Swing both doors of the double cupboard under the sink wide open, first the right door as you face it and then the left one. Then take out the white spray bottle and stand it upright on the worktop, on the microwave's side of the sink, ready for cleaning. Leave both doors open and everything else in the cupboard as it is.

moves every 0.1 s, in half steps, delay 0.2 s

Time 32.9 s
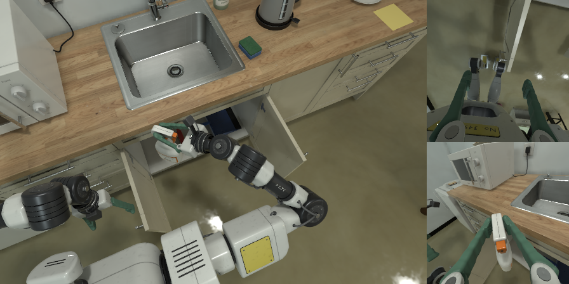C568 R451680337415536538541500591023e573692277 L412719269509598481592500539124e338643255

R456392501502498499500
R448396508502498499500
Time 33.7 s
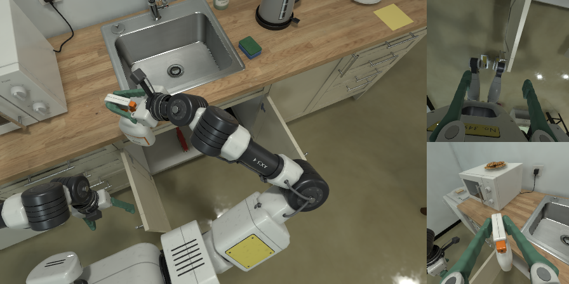C568 R425641344414539533536500593023e551647285 L412719269509598481592500539124e338643255

R408480558504498503500
R410492562e418480551
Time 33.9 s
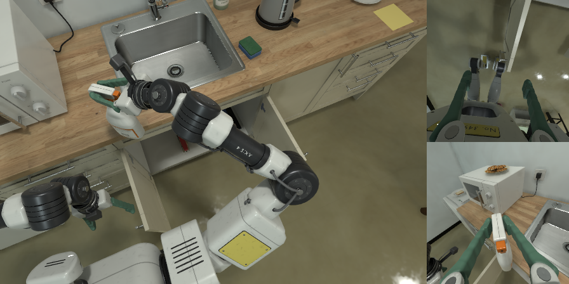C568 R415638349414539533535499594023e542641288 L411719269509598481592500539124e338643255

R411502564502500504500e417488554
R414506565502498504500
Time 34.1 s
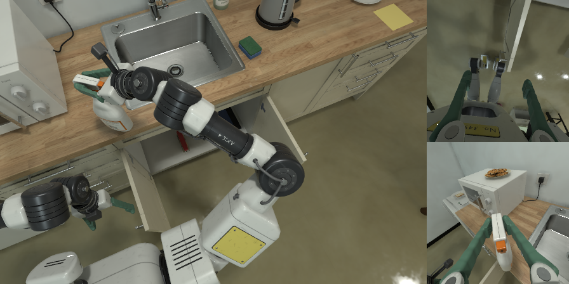C568 R405637356413538532534498594023e533638294 L412719269509598481592500539124e338643255

R415508564503498505500
R426514558
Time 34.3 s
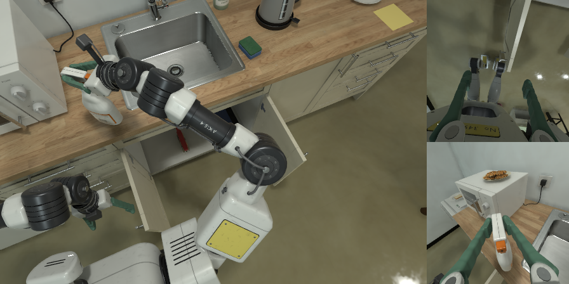C568 R395638363413537531533499594023e524637299 L412719269509598481592499539124e338643255

R440518550502500504500
R458520536
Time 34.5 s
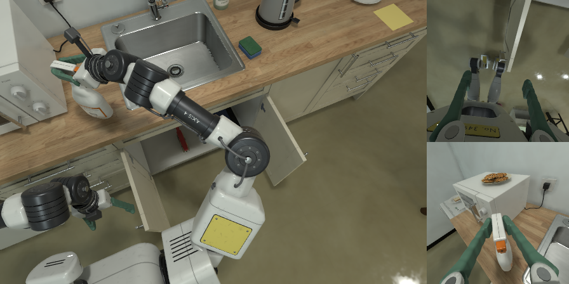C568 R386640369412536531533499595023e515637303 L411719269509598481592500539124e338643255

R475524521
R489524510
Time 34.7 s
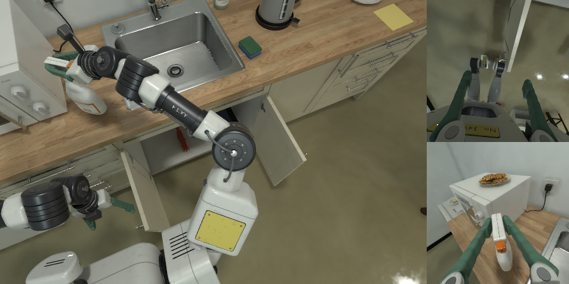C568 R380643373411534530532499595023e510639306 L411719269509598481592499539124e338643255

R499522503
R504518500501500502500
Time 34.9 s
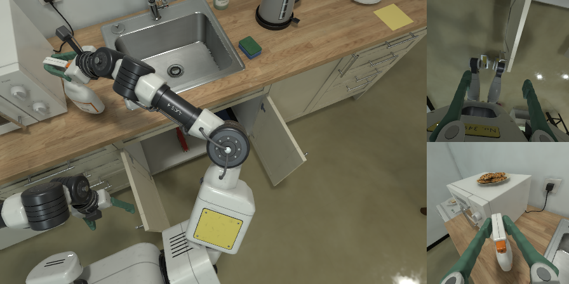C568 R378646375411534531532498595023e509640308 L411719269509598481592499539124e338643255

R504512498
R502506499500500500500
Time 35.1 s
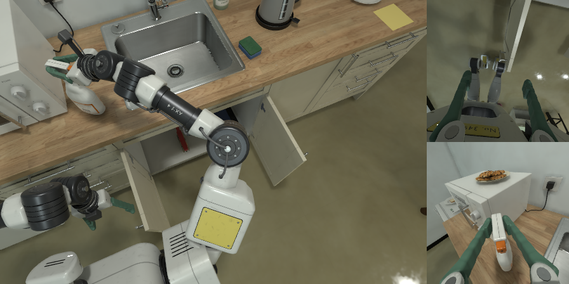C568 R378648375411534531533498595023e510641308 L411719269509598481592499539124e338643255

hold
hold
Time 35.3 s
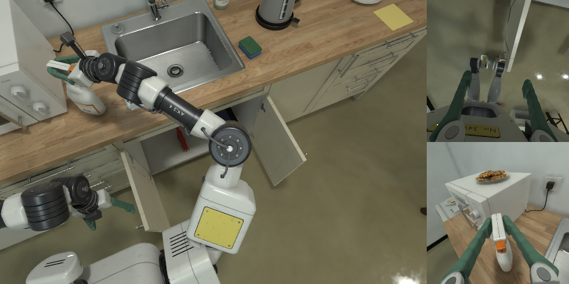C568 R378648374411533531532498595023e510641308 L412719269509598481592499539124e338643255

hold
R503508501499500498540 L500500500
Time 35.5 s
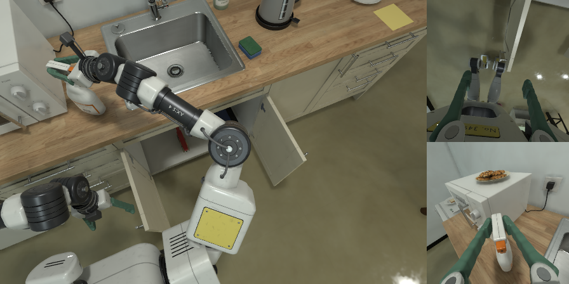C568 R378648374411533531532498595023e510641308 L412719269509598481592499539124e338643255

R503510501499500498540
R501508502499500498540
R500502500500500500533
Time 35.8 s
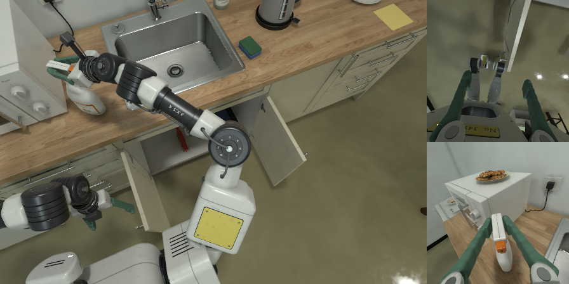C568 R378649375411534531532498595027e510641309 L411719269509598481592499539124e338643255

hold
hold
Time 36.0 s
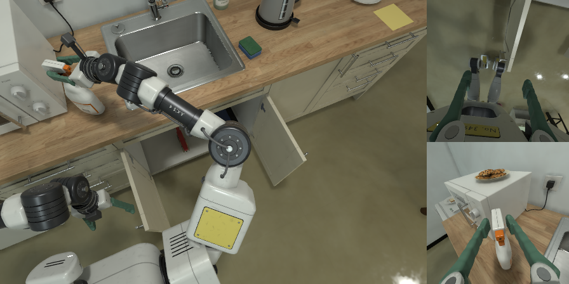C568 R378649375411534531532498595053e510641309 L412719269509598481592499539124e338643255

R504500500
R522492494
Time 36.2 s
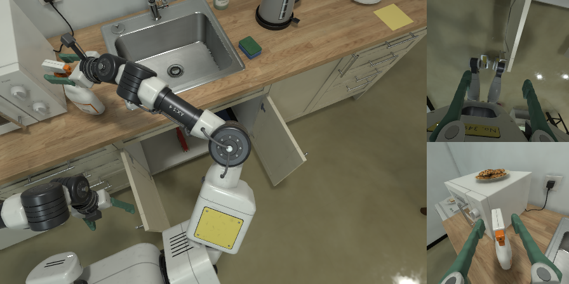C568 R378649374411534531532498595066e510641309 L411719269509598481592499539124e338643255

R541484484
R567472474
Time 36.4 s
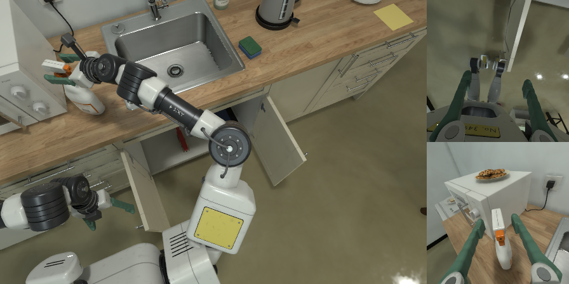C568 R379649374411534531532498595066e512641308 L411719269509598481592499539124e338643255

R587468469
R597466466
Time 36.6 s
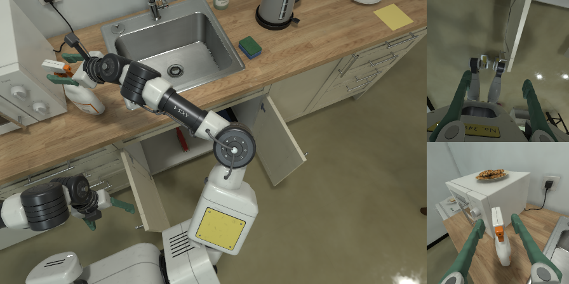C568 R385647372411534531533498595066e518641305 L411719269509598481592499539124e338643255

R594470465
R579478470
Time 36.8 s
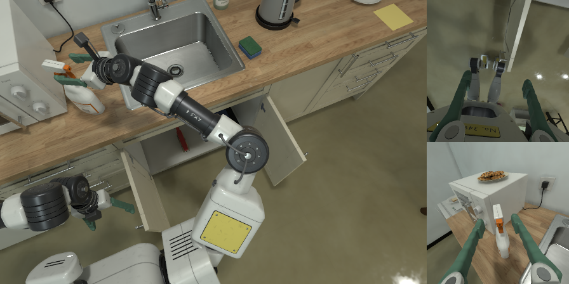C568 R395643369411533532533498594066e527642301 L411719269509598481592499539124e337643255

R564484476
R544490485
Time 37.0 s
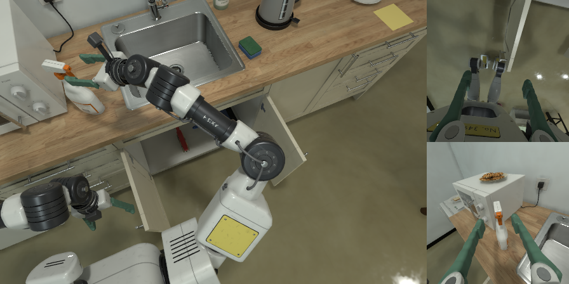C568 R405640365411533532533498594066e534643298 L411719269509598481592499539124e337643255

R529494490
R513498496
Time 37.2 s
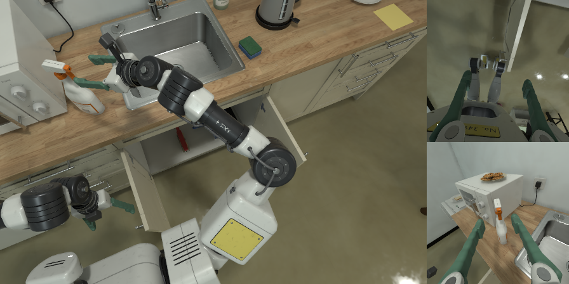C568 R411639363411533532533498594066e538644295 L412719269509598481592499539124e337643255

hold
hold
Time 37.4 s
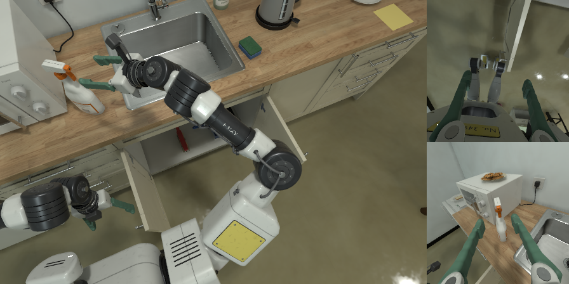C568 R414638362411534531533498595066e539644295 L412719269509598481592499539124e338643255

hold
R500500500
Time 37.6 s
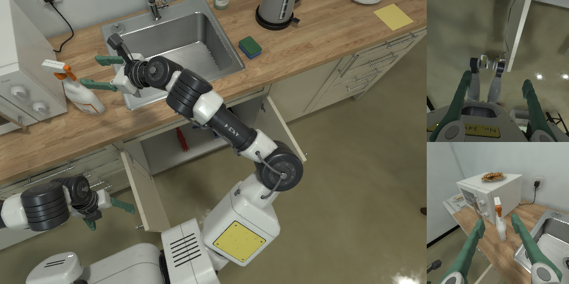C568 R414638362411534531533498595066e539644295 L412719269509598481592499539124e338643255

hold
hold
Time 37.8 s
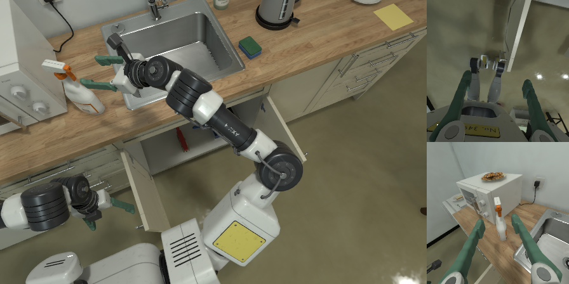C568 R414638362411534531532498595066e539644295 L412719269509598481592499539124e338643255

hold
hold
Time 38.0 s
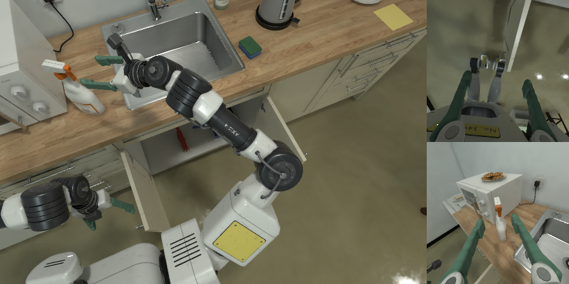C568 R414638362411534531532498595066e539644295 L411719269509598481592499539124e338643255

hold
hold
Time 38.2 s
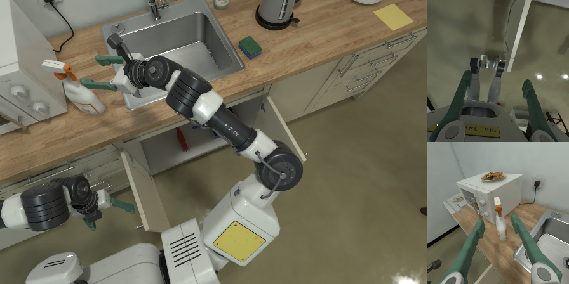C568 R414638362411534531532498595066e539644295 L411719269509598481592499539124e338643255

done
